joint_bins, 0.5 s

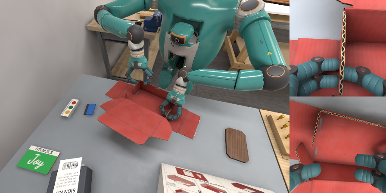R joints 75 48 -62 111 75 -83 -33, 435 -64 120, 14 19 -97, -36 93 13, 45, tips 0 -32 130, 12 31 130, -12 30 131. L joints 73 48 -90 117 -154 78 13, 468 134 8, 61 6 -79, 7 -100 -2, 0, tips 0 11 129, 12 -4 130, -12 -5 126. Torso joints 479. Base. Camera 830 215 607, -54 -34 -78, -56 83 2

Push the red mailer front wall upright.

112 122 121 72 122 154 63 91 128 128 128 128 128 128 128 128 128 128 128 128 128 128 128 128 0 128 128 128 128 128 128 128 128 128 128 128 128 128
